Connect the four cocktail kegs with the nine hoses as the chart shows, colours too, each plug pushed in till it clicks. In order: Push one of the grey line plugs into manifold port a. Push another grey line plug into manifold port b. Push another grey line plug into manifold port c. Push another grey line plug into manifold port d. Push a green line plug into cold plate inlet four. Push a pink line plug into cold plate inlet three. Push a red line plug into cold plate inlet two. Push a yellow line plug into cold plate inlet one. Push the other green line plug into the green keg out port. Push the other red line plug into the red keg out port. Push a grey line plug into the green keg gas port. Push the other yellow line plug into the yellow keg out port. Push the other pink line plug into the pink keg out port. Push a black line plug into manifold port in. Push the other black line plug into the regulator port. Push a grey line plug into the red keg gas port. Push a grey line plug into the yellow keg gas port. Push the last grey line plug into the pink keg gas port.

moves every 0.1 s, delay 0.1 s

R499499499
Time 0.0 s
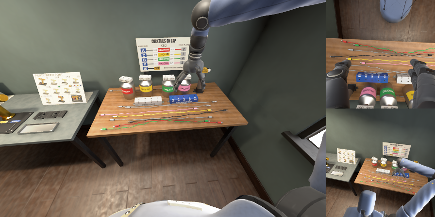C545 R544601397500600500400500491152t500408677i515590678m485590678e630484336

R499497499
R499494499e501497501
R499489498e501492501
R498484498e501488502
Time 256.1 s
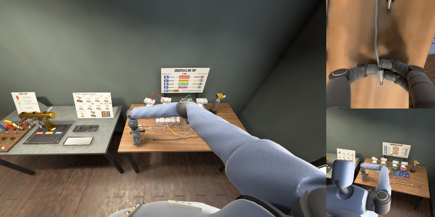C545 R441746387500600500508500400005t500484657i515505659m485517659e538616364

R499479498i500491495m500489496
R499481499t500512494i500490494m500488495
Rt500514493i500488493m500486494
Rt500515491i500487492m500485493
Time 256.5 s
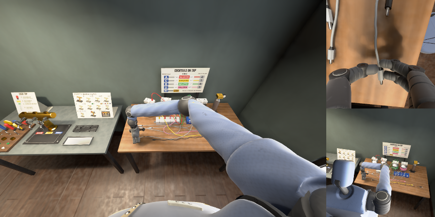C545 R441739386500600501508501400005t500484658i515506660m485517660e540612366

Rt500516490m500484492
Ri500486491
Rt500516491
hold
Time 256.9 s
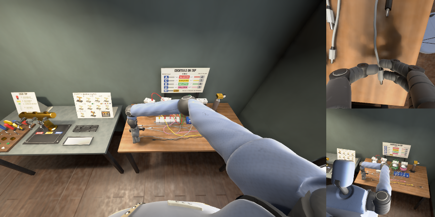C545 R441739386500600500508500400004t500484658i515505660m485517660e540612366

hold
R500483499502499499500
R502467500505497498500
R511456502507495497500e508468513
R521454503509494496500e516465514
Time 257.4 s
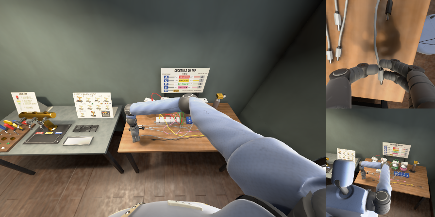C545 R442732387501600504510504401004t500485658i515505660m485517660e542608368

R529455506511493497500
R535459508512492498500
R538460508513490499500
R539461506514489500500
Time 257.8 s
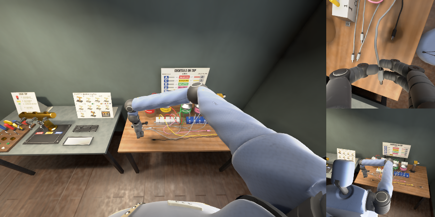C545 R454714390503598520520519404004t500485658i515505660m485517660e554593374

R538462504514489501500
R536462502513488502500
R534462500513487502500
R532463500513487502500
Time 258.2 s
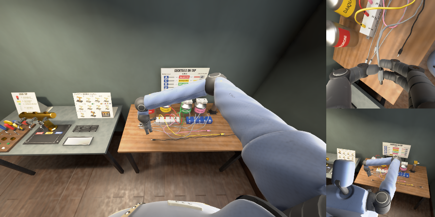C545 R470697393495591540535539415004t500485658i515505661m485517660e575581376

R531465500513487501500e556479492
R530466499513486500500e557479489
R529466498513487499500
R528467498514488498500
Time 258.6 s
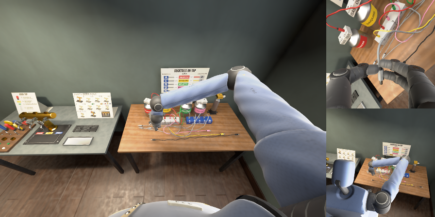C545 R483684394484583554548554431004t500485658i515505661m485517660e598571373

R528468498515488497500
R529468500515489495500
R529470503515492493500e543485481
R528473506515493492500e539486480
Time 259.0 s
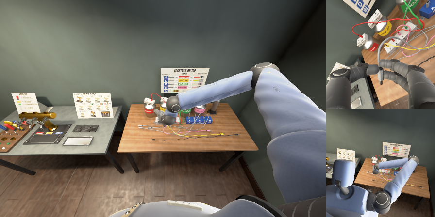C545 R497668395476569568563565457004t500485658i515505661m485517660e620565366

R527476510516495490500e534487482
R528480513516497489500e528483483
R526483518515499488500e514473492
R525491521514501487500e495464502
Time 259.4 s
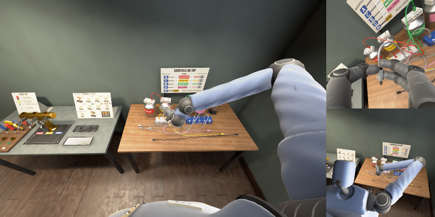C545 R510657400478555581575562477004t500485657i515505661m485517660e632558359

R522494525513504487500e481470510
R520498527512506486500e477488512
R516503529511507485500e487515508
R515507529510508485500e496538503
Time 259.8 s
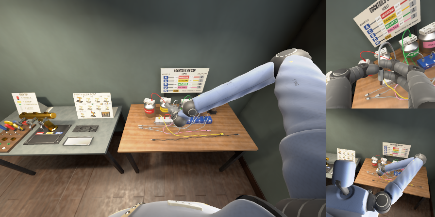C545 R521655412492542591585550485004t500485657i515505661m485517660e628550361

R515512529510510486500e494547503
R513511530509511487500e490544504
R512512530508512487500e487545503
R511511531508513487500
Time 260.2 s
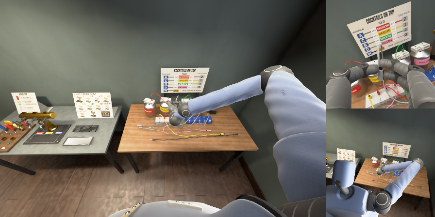C545 R528658424510530595591536479004t500485657i515505661m485517660e628569361

R510512531507513488500
R512511532506514489500
R514511534506515489500
R516512536506515490500
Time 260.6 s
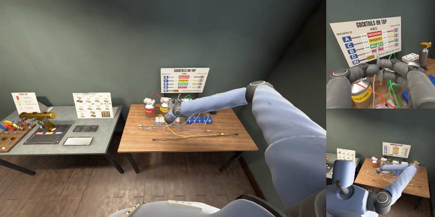C545 R535664438533517593591522464004t500485657i515505661m485517660e621588362

R518511539505512492500
R521510542503509494500
R524509543
R527509543501501500500
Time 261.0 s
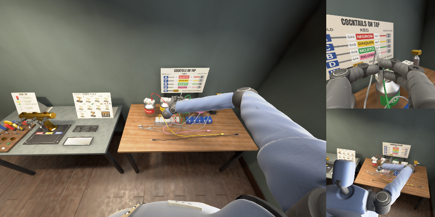C545 R545669457554504584583512446004t500485657i515505661m485517660e611596364

R526508540
R522511536
R515515526
R508515516
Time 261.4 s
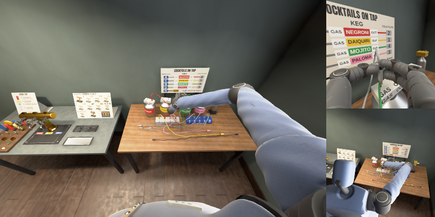C545 R556674473556502583582513445004t500485657i515505661m485517660e605591367

R503510507
Rt500514492i500487492m500485493
R499498499499500500500t500513493i500488492m500486493
R499498499t500511495i500490494m500488495
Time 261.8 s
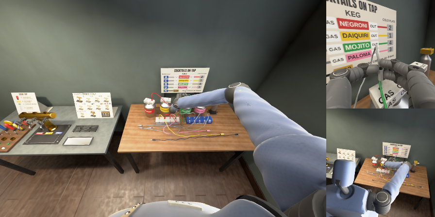C545 R560679479555503583583513445004t500485657i515505661m485517660e602592368

hold
Rt500511494i500490493
hold
hold
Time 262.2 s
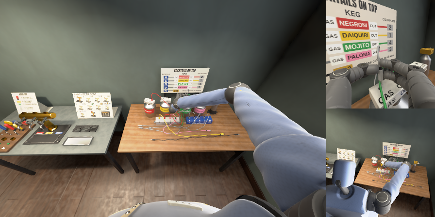C545 R560679480555504583582512445004t500485658i515506661m485517661e602592368

hold
hold
R499498498
hold
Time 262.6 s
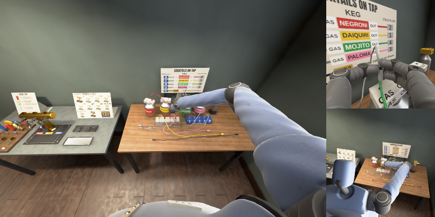C545 R560679480555504583583512445004t500485658i515505661m485517661e602592368

hold
hold
hold
hold
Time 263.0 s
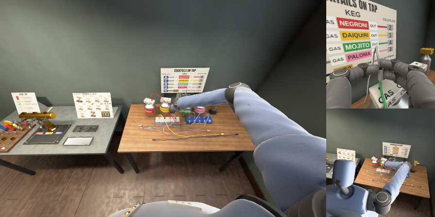C545 R560679479555504583583512445004t500485658i515505661m485517661e602592368

hold
hold
hold
hold
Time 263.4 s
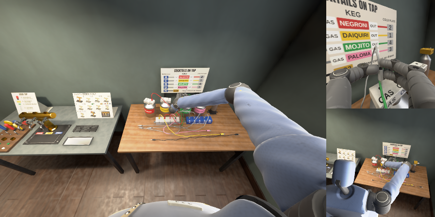C545 R560679479555504583583512445004t500485658i515505661m485517661e602592368

hold
R497501499500500499500
R495505500499500498500
R496506500
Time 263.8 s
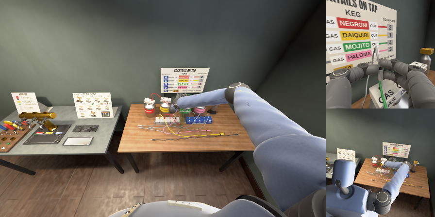C545 R560679479555504583583512445004t500485658i515505661m485517661e602592368

R499504500t500512494i500489493m500487494
R500504499
R499505498t500511494
R499506498
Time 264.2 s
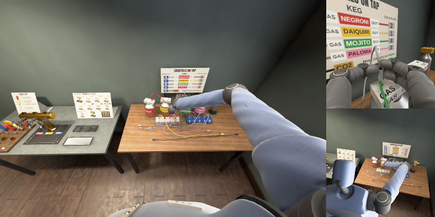C545 R559683480555503583583510445004t500485658i515505661m485517661e600594368

R499507498
R499508498t500513493i500488492m500486493
R499509498t500514492i500487491m500485492
R499510499t500516490i500485490m500484491
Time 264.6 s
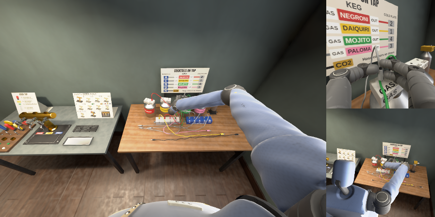C545 R559685480555503583583510445004t500485658i515506661m485517661e598595369

R499511499
R499511498
R499510498t500516491
R499506498
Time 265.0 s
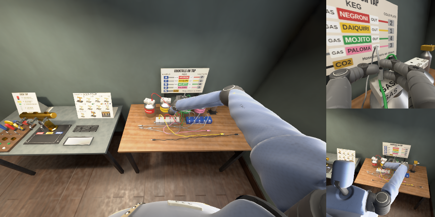C544 R559686481555503583583511445004t500485658i515505661m485517661e597596370

R499502498
R499501498
hold
hold
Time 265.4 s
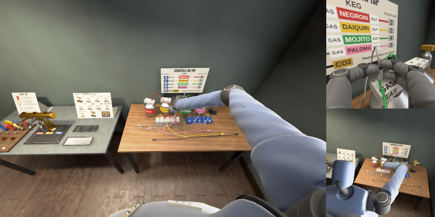C544 R559686481555504583583510445004t500485658i515506661m485517661e598596369

hold
hold
R498500499
R498499499500500500500
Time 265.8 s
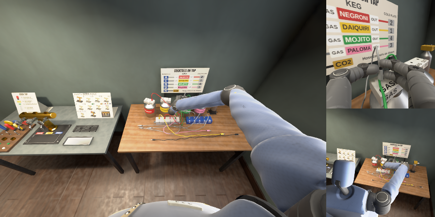C545 R559686480555504583583510445004t500485658i515506661m485517661e598596369

R498502499
R499504499
R499507498
R499510498
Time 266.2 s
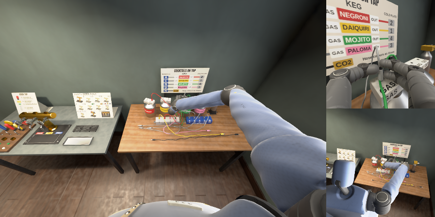C545 R559686480555504583583511445004t500485658i515505661m485517661e598595369

R499513499
R498515499
hold
R499513499
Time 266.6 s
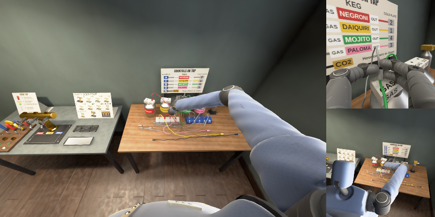C544 R559687482555503583583511445004t500485658i515506661m485517661e597596370

R499507499
R499502498
R499501498
R499501498
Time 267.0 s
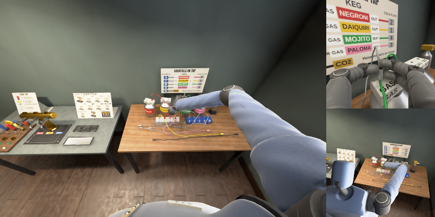C544 R559686482555504583583511445004t500485658i515505661m485517661e598596370

hold
hold
hold
hold
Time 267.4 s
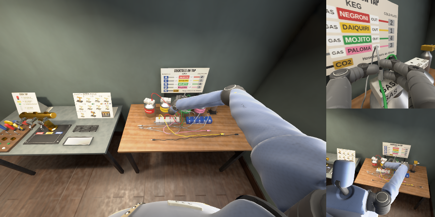C545 R559686481555504583583510445004t500485658i515505661m485517661e598595369

R498502498t500513492i500488491m500486492
Rt500504497i500500496m500494496
R498503497t500494500i500514499m500504498
Rt500490501i500514499m500507499
R498502498t500489502i500517500m500508500
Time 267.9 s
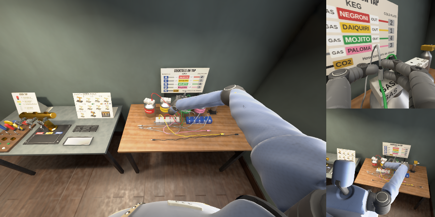C545 R559686480555504583583510445011t500482657i515512660m485519660e598596369

Ri500511500
Rt500497501i500505500m500506501
Rm500505501
Rt500501499
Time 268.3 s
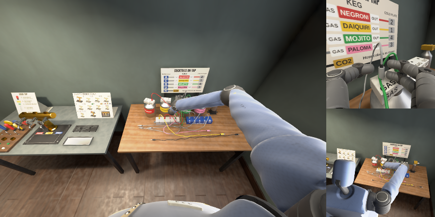C545 R558687480555504583583510445029t500473659i515525660m485524660e598596368

hold
Rt500501500
Rm500501500
hold
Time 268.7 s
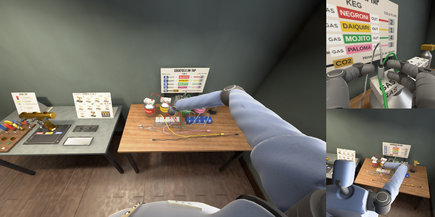C545 R558687480555504583583510445029t500474658i515524660m485526660e598596368

Rm500499500
Rt500498500i500502500m500501500
R495497493t500490500i500510500m500510500
R489495484t500487507i500518513m500522513
R483493475t500484514i500513512m500516513
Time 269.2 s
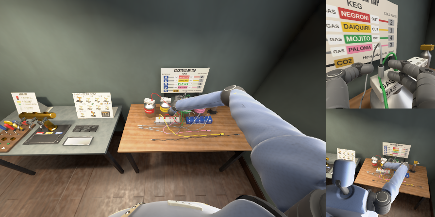C545 R557686478555504583583510445038t500469659i515529660m485531660e598596368

R479490469t500488513i500507509m500506509
R477488464498498501500i500505505m500501505e516502494
R476487460494495503500t500497502i500504503m500500502
R479486456492492504500t500497501
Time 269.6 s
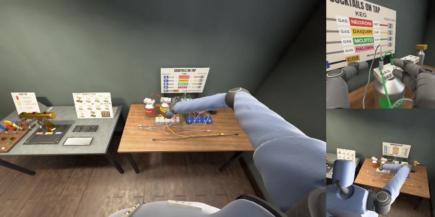C545 R548682464553508584584510446065t500455674i515542673m485543674e604598365

R482487454490490505500t500501499
R486487453489490505500t500500499
R488487454490490505500t500501499
R489489458491491504500
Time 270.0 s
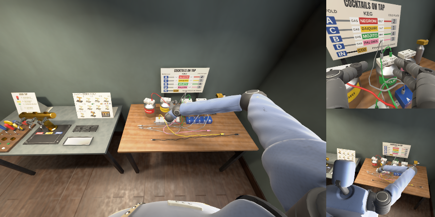C545 R541677444539525588590509457067t500455673i515544674m485544674e620597359

R491490463493493503500
R494494475496495502500
R496496489
hold
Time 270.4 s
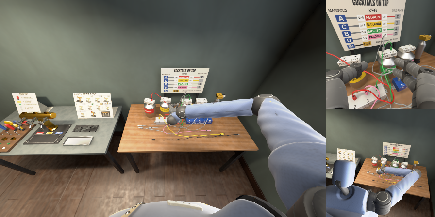C545 R537674432530534589593510465067t500454673i515544674m485544674e632599352

hold
hold
hold
R500487504501501499500t500504495i500495492m500495492
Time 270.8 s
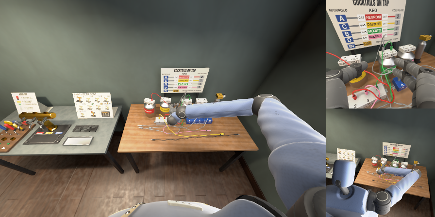C545 R538675431530534589593510465067t500454673i515544674m485544674e632599352

R501477513503502497500t500509490i500488486m500488486
R501483527506504495500t500512487i500488487m500488487
R501498538508506493500t500509490i500489492m500489492e467484525
R503511541509509491500i500491498m500491498e457492527
